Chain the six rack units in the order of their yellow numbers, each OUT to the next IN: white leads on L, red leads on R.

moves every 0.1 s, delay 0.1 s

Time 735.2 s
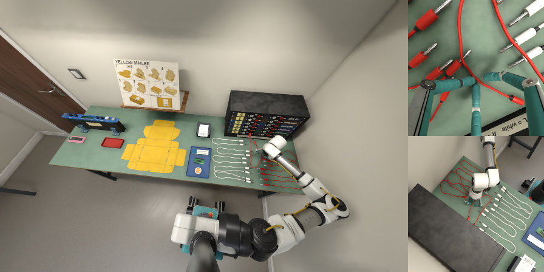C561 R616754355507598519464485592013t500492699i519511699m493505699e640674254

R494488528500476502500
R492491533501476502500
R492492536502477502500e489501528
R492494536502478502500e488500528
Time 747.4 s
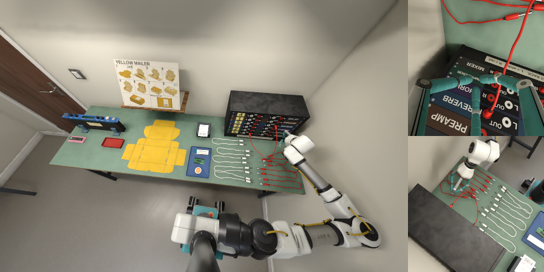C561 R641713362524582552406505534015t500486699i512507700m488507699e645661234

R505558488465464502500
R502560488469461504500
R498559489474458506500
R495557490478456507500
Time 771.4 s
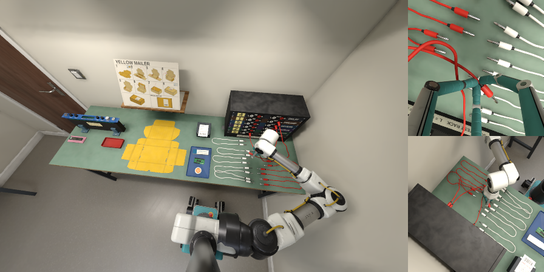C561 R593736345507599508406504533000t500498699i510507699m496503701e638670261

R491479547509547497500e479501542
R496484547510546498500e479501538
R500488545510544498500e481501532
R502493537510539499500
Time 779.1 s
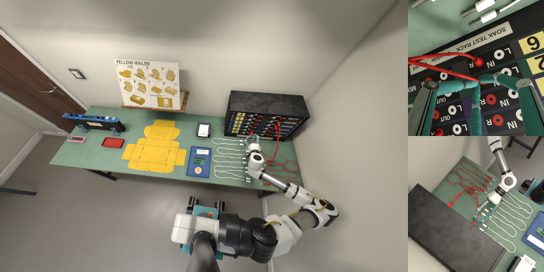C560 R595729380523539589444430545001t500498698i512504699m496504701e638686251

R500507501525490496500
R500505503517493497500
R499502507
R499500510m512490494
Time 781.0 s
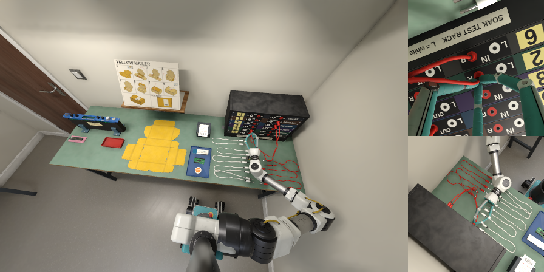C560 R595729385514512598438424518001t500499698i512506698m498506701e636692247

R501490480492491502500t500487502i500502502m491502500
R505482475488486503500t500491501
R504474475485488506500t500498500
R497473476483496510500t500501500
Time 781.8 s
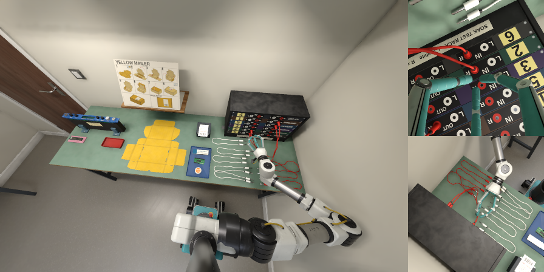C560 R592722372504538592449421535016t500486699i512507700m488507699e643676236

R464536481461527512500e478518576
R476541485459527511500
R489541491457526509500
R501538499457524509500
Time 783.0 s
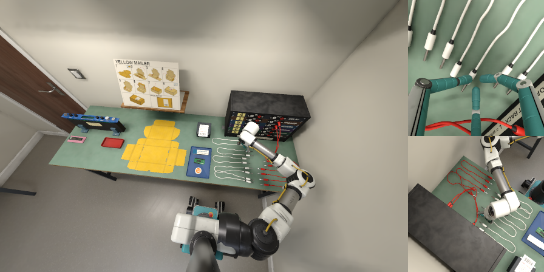C561 R586750363518598501511497599015t500486699i512507700m488507699e623682285

hold
hold
Rt500492500i495497499m504497500
hold
Rm504498500
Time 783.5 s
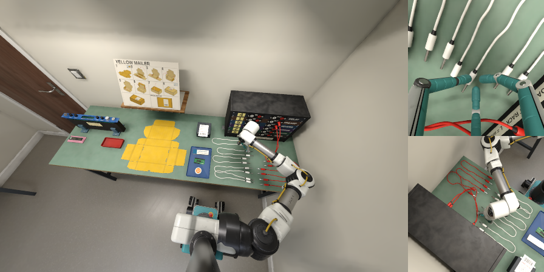C561 R586750363517598500512498599015t500484700i511506700m489507699e622682285

hold
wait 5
R496505500
R494510501500501500500
R492517501
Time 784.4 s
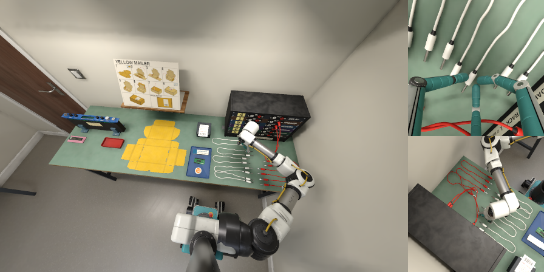C561 R586751363517598500512498599014t500478700i508504699m493504699e622682285

R492519501
R493518500
R495515500
R497509499
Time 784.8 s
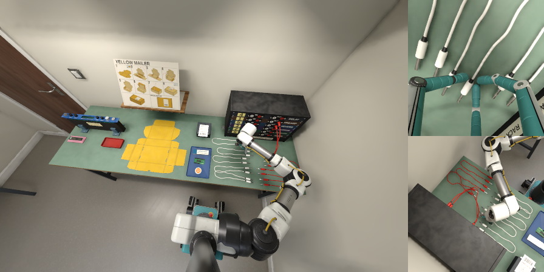C561 R584757363517598500512498599014t500478700i508504699m493504699e620685286

hold
R499501499i500500501
Ri501501501
Ri501501502
hold
Rt500505500i497498500m504497500
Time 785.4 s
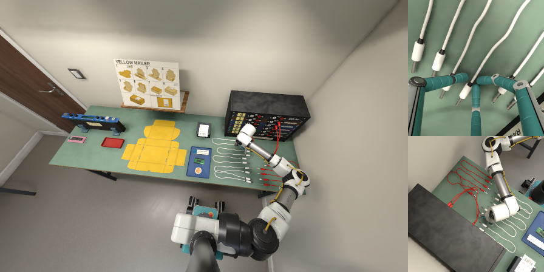C561 R584758364517598500512498599013t500478699i507504699m493504699e620686286

R499501498i496498500
Rt500505500m504497500e501497500
Rt500505500
Rt500505500i497498500
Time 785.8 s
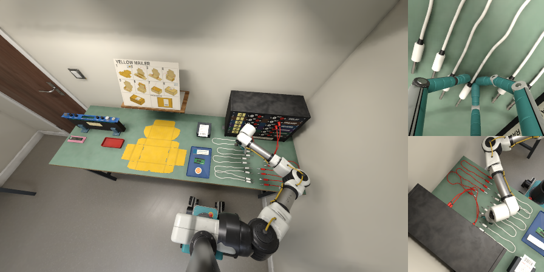C561 R584758364517599500512498599007t500483699i505503699m495502700e620686286

Rt500505500m504499499
Rt500505500i496497500m506497499
Rt500506500i495497500
Rt500506500m506497499
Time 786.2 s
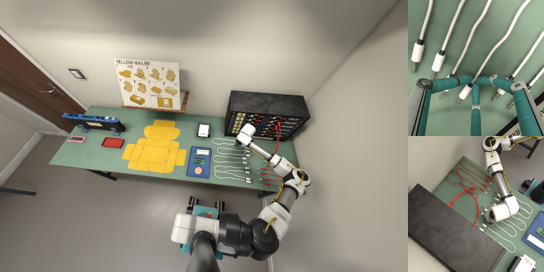C561 R584758364517599500513498599004t500486700i505503700m495503700e621685286

Rt500503499i497498499m504498498
R500501498t500513495i486491493m516490492
R497496498500499503500t500522491i474484486m527484485
R491489497501497505500t500528488i467480481m535480480
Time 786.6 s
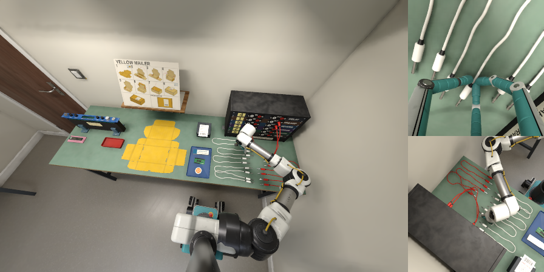C561 R584758364517599500513498599002t500488700i504503700m496503701e621685286

R480482494502491507500t500524490i471483484m531482483
R469476490503484507500t500517494i480489491m521487490
R463469487503474504500t500514496i483491493m518489492
R463461487502466499500
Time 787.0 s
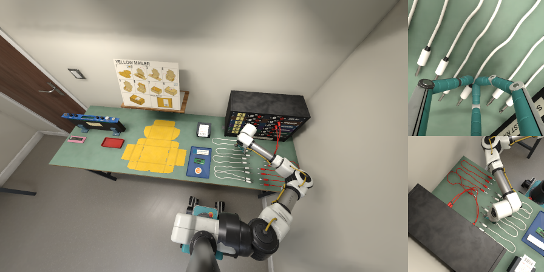C561 R577753362510599503502496600000t500489700i504502700m497502701e622684285

R474453492500459493500t500514495
R486448498499456489500
R497449505497454487500
R505451510495454486500e496466515
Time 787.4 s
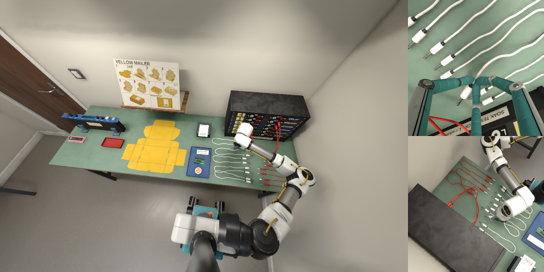C561 R569739360514599509459497591001t500489700i504502700m496503701e622679287

R510456514493454485500e496457515
R512460517491455484500e495456514
R512466518490456484500e494457512
R512471518490458485500e493460511
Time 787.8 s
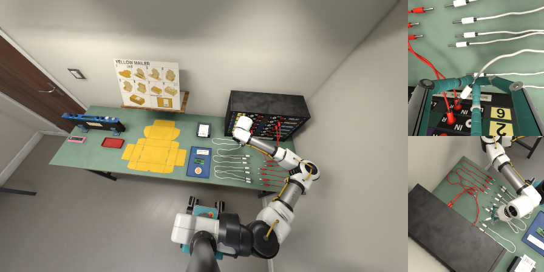C561 R573726365525596512421513560001t500489700i504502700m496503701e620667292

R510477516490463487500e494469508
R508483514491468489500e494479507
R504489511492475492500
R502493508494481494500
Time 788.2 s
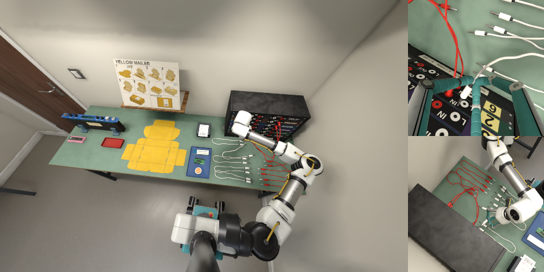C561 R577718370533594513407529522001t500489700i504502700m496503701e618655295

R501496504496488496500
hold
hold
hold
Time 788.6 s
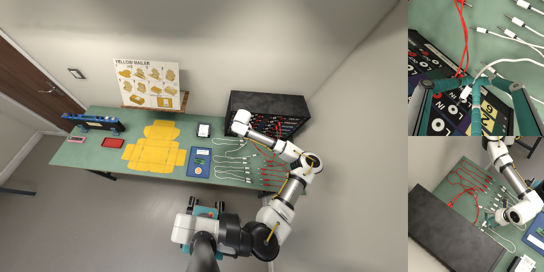C561 R578717372535593513406534508001t500489700i504502700m496503701e617654296

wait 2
R500499502502500500500
R501499506503500500500
R501499509503501499500
R501499510
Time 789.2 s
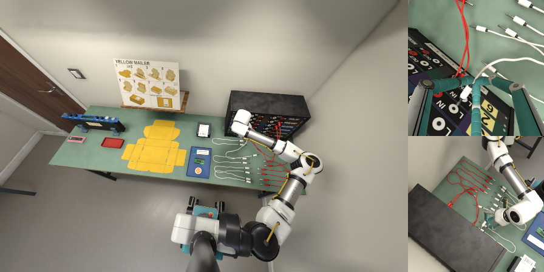C561 R579717372535593514406534508001t500489700i504502700m496503701e617654296

R500499510
R500499510501500500500
hold
hold
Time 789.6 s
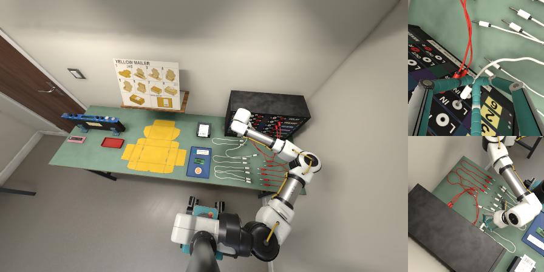C561 R579717376536592516407535510001t500489700i504502700m496503701e616654297

hold
hold
R499499504
R499499508
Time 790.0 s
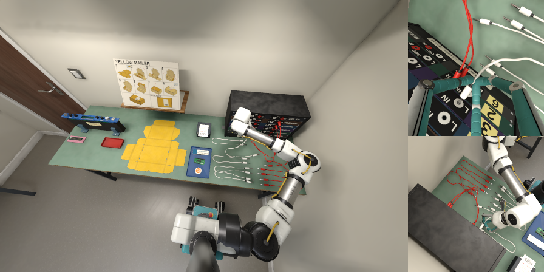C561 R579717377535592516407534510001t500489700i504502700m496503701e615654298

R499499508506498499500
R499499505513496498500t500515494i481490491m520488490
R500501500522493498500t500518493i478488489m523486488
R501502495528490497500t500520492i475486487m526484486
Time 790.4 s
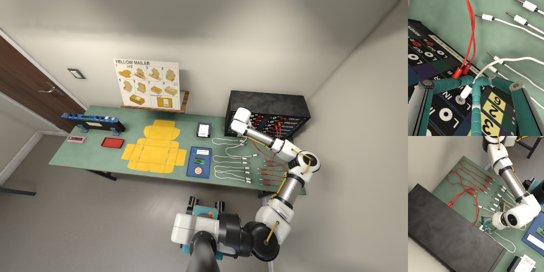C561 R580717380536591521407534510001t500489700i504502700m496503701e616655297

R500502494532488497500t500522490i473485485m529483484
R499503494534487496500t500525489i470483483m531481482e535521455
R499503494534487497500t500527488i467481481m534479480e531525454
R498503495535487497500t500527489e528528453
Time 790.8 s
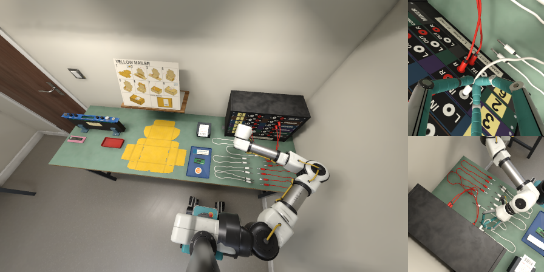C561 R580718381535581547407535511000t500489699i504502700m497503701e626661287

R499504495535487497500
R499505496535487496500t500526489i468482483m532480481
R499505497535487496500t500520492i475486487m526484486
R500506498535487496500t500515495i481490492m519487490
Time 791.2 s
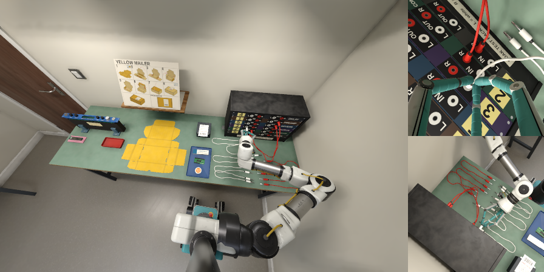C561 R580719381529553580407534512000t500489699i504501699m497503701e633670274

R500506499533487496500t500509498i488494496m512491495
R499506500528489496500t500510497m513491494
R498504503519492497500m513491494
R498501506511495498500t500509497
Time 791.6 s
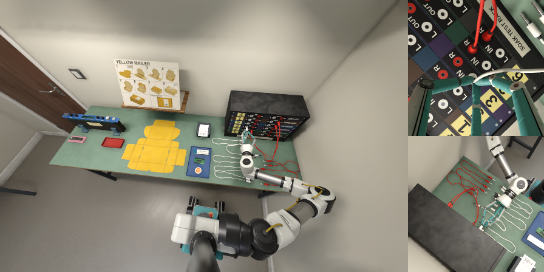C560 R580719381520521596407534512001t500489700i504502700m496503701e636679263

R498499510e500499501
R500498513i489494496
R500498517t500510497i488493495
R501497518i489494496
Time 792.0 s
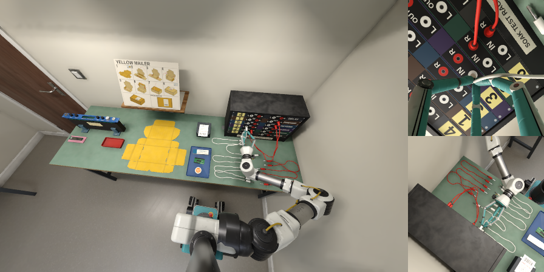C560 R579719383516512598407534511001t500488699i504502700m496503701e636681263

R501497516
R501496514i488494496
Rt500511497i487493495m515491493
Rt500512497i485492494m516490493
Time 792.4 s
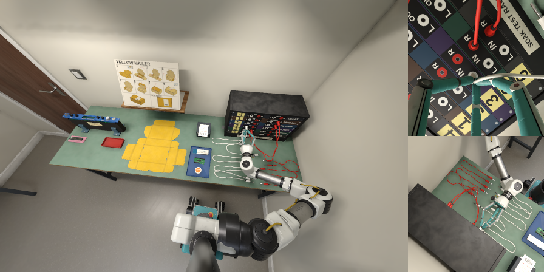C560 R580719386516512598407534511001t500489699i504502700m496503701e635681265

R500497514t500513496i484491493m518489492
Rt500514496i482490493m519488492
Rt500515496i481489492m520487491
Rt500517495i480488491m522487490
R500497510t500515495i482490492m519488491
R499497503t500508498i492496496m508494495
R497495496498500500500t500501500i504502499m496501498
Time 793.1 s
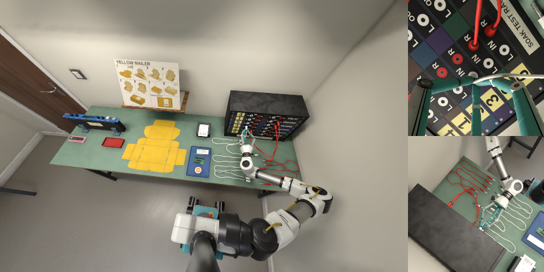C560 R580719386516512598407534511001t500489699i504502699m496503700e635681265

R494493490495502501500t500497501i508505500m492504499
R488488485489504501500i509505501m492504500
R482482480483506502500t500497500m495503501e500485509
R482479479480509506500t500499500i502501500
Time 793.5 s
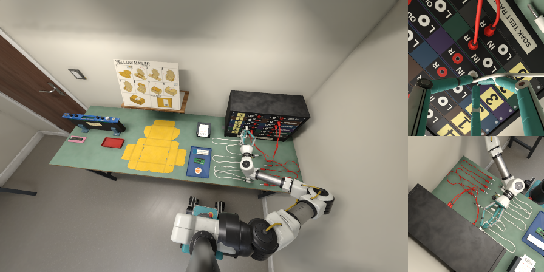C561 R579718382518516597407534511013t500486700i510506699m490506699e635680262

R487479481481513512500
R499483482483519519500t500501500
R513486481484525525500
R522494476484530529500
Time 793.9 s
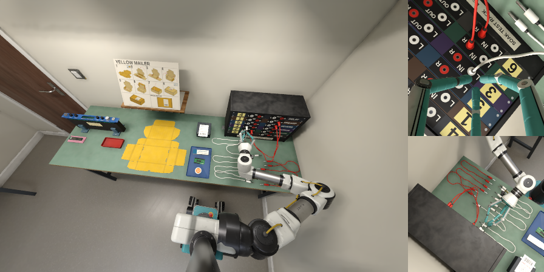C561 R576713376526538589405526517016t500485700i512507699m488507700e635676268

R524503469485534532500
R520514462485537532500e501494500
R513522457486540532500e500498501
R507527457486542531500e499500503
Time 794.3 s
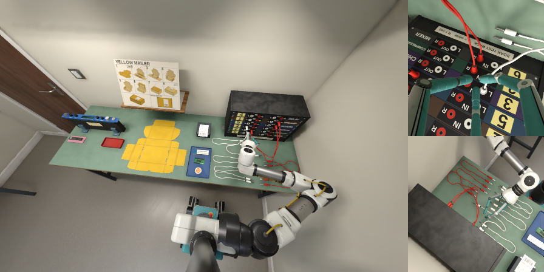C561 R583714368536559573410503542015t500486700i512507699m488507700e635673269

R502530459486543529500
R502532468486544527500
R504531480486545525500
R508529494486545523500
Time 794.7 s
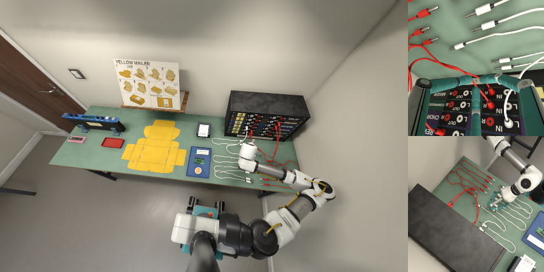C561 R586725353539581545440485578015t500486700i512507699m488507700e634674271

R510525507487544520500e490504516
R510526512489535515500e492497515
R508531510493522508500e495498509
R508537505
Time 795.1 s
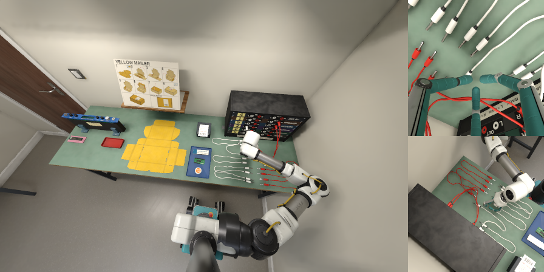C561 R589736350530595511492491599015t500486700i512507699m488507700e630676276

R510540502
R516535503
R522524505
R526513506
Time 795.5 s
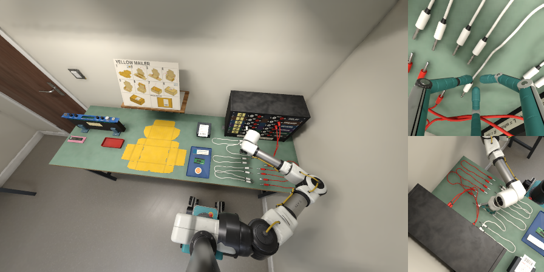C561 R592748351528596506501494600015t500486700i512507699m488507700e630678276

R525505505
R519502503
R510500502
hold
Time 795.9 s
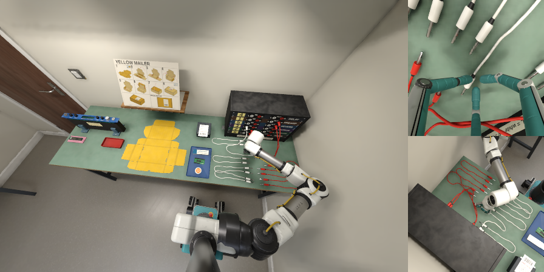C561 R600752353528596506501494600015t500486700i512507699m488507700e631678273

hold
R500498499
hold
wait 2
Rt500492500i495497500m504497500
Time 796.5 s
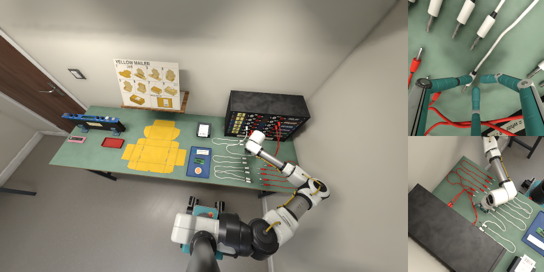C561 R602752353528596506501493600015t500486700i512507699m488507700e632678272

hold
Rm504498500
hold
hold
hold
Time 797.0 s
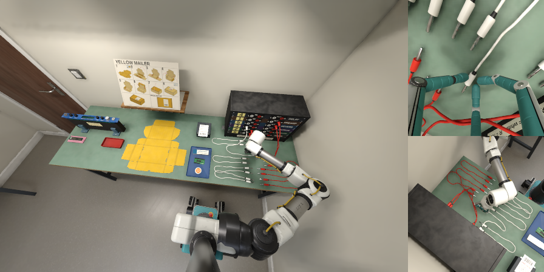C561 R602752353528596506501493600013t500478700i507504699m493504700e632678272

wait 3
R496503499
R494507498500499500500
R493512499
R493514499500498500500
R495513500
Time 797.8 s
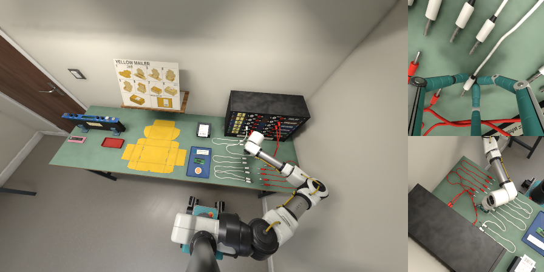C561 R600755353528596506500494600013t500478700i507504699m493504700e631679273

R496511500
hold
hold
R498501499
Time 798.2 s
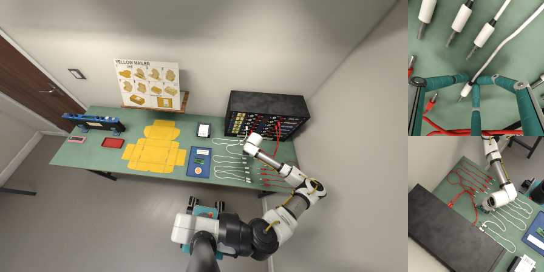C561 R600758353528596506499494600013t500478699i507504699m493504700e631681273

Rt500499501
hold
Rt500498501
Rt500505500i497498501m504497500
hold
Rt500505500i496498500m505497500
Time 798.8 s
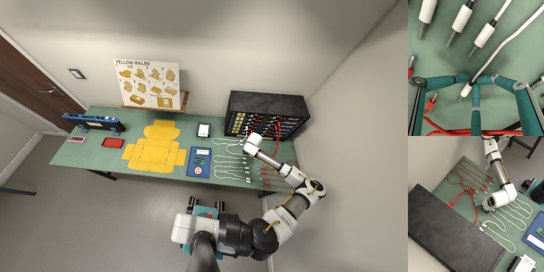C561 R600758353528596506499494600012t500479700i507504699m493504700e631681273

R499502499t500506500i495497500m506497500
hold
Rt500506500i494497500m506497499
Rt500506499i494497499
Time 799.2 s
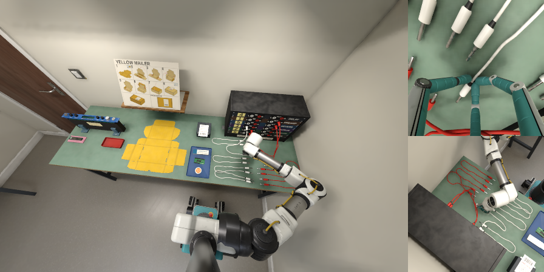C561 R599758353528596507499493600004t500485700i504503701m495502702e631681273

Rt500507499
Rt500507498i491495496m512494495
R500502498500500500500t500516494i479488490m524488488
R499501498t500525489i469482482m534481480
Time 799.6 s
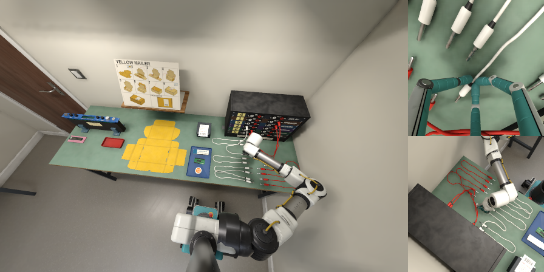C561 R599758353528596507499493600003t500487700i504503701m495502702e631681273

R496495497500496499500t500526489i467481481m536480479
R490487495499492499500i467481481
R482477489498484497500e504488499
R476467483497477496500t500518493i475486487m528485485
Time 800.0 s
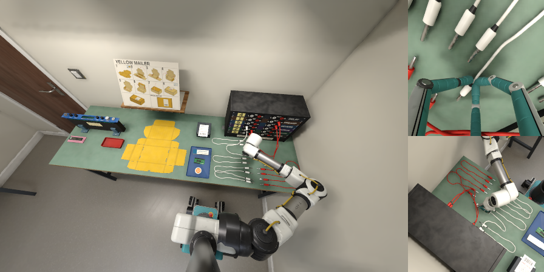C561 R598757352528596507496494600000t500488699i503501700m496502701e631681272

R477458479495468495500t500511496i484491493m519490491
R484450479493461494500t500507498i489494496m514492494
R500444488492456492500t500508497i487493495m515492493
R517444500491453491500t500510497i486492494m517491492
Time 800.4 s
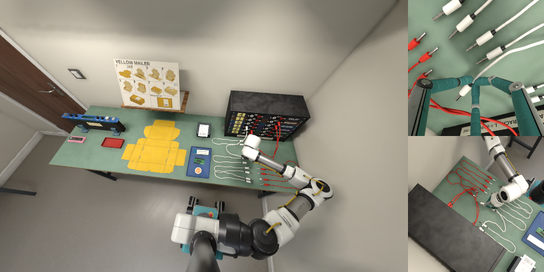C561 R592744347530595513460500592001t500487700i503501700m495502701e633675272

R534451515490452489500t500512496i485492493m519490491
R545461529489452489500t500513496i483491493m520490491
R547476538488453488500i483491492
R545488543489455488500e501488501
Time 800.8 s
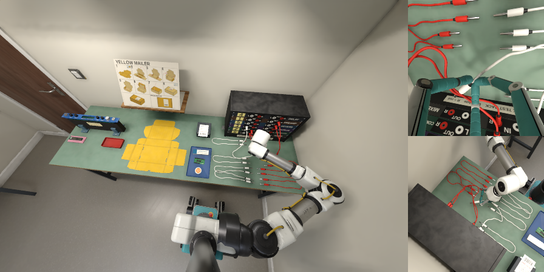C561 R602729352531593519421515559001t500487700i503501700m495501701e636667268

R535498540490459488500e499493504
R525502533492465490500t500514495i482490491m522489489e498496505
R514503523494472492500t500516494i479488490m525487488e498499504
R507502515495479494500t500514495i481490491m522488489e498500504
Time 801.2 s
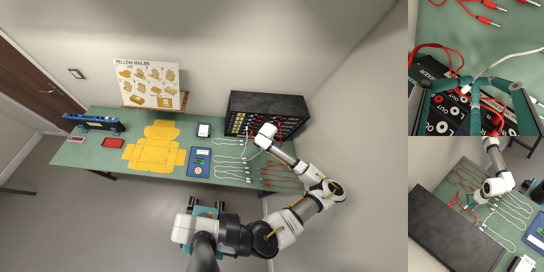C561 R613728364533592522407528522001t500487699i503501700m496502701e636664269

R502501508497487495500t500509497i488494495m515492493e499499502
R500499504499493497500t500508498m514492494
hold
Ri489494495
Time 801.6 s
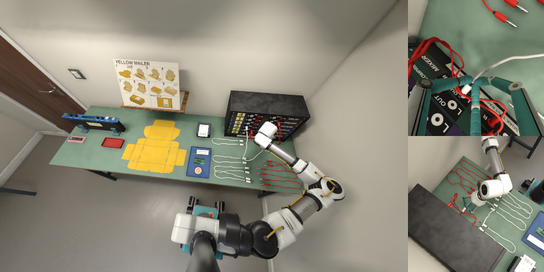C561 R615729368534591524406534503002t500487700i503501700m495502702e635664270

hold
hold
Rt500509497i488494495m516492493
Rt500511496i486493494m517491492
